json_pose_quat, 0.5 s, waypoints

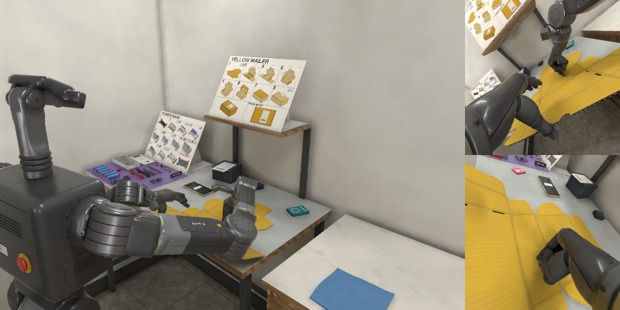R 589 -136 15, -23 15 -96, 76 64 -8, 0, tips 21 44 80, 18 45 124, 6 44 75, -10 40 66, -22 38 60. L 416 -37 105, 36 -6 -93, -92 16 -36, 96, tips 14 18 121, 21 -105 124, 4 -106 125, -13 -107 122, -27 -101 104. Base. Camera -376 -771 720, 80 50 -34, 53 -85 0
{"right": {"position": [0.589, -0.136, 0.015], "rotation": [0.134, -0.422, -0.896, -0.018], "gripper": 0.000, "thumb": [0.021, 0.044, 0.080], "index": [0.018, 0.045, 0.124], "middle": [0.006, 0.044, 0.075], "ring": [-0.010, 0.040, 0.066], "little": [-0.022, 0.038, 0.060]}, "left": {"position": [0.416, -0.037, 0.105], "rotation": [0.118, -0.631, 0.753, -0.141], "gripper": 0.096, "thumb": [0.014, 0.018, 0.121], "index": [0.021, -0.105, 0.124], "middle": [0.004, -0.106, 0.125], "ring": [-0.013, -0.107, 0.122], "little": [-0.027, -0.101, 0.104]}, "base": [0.000, 0.000, 0.000]}

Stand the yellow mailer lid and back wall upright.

{"right": {"position": [0.585, -0.138, -0.003], "rotation": [0.141, -0.423, -0.895, -0.010], "thumb": [0.021, 0.045, 0.081], "index": [0.015, 0.066, 0.129], "little": [-0.021, 0.039, 0.061]}, "left": {"position": [0.489, -0.050, 0.175], "rotation": [0.074, -0.640, 0.760, -0.087], "gripper": 0.095, "thumb": [0.016, 0.004, 0.125], "index": [0.021, -0.105, 0.125], "little": [-0.028, -0.104, 0.102]}, "base": [-0.001, 0.000, 0.000]}
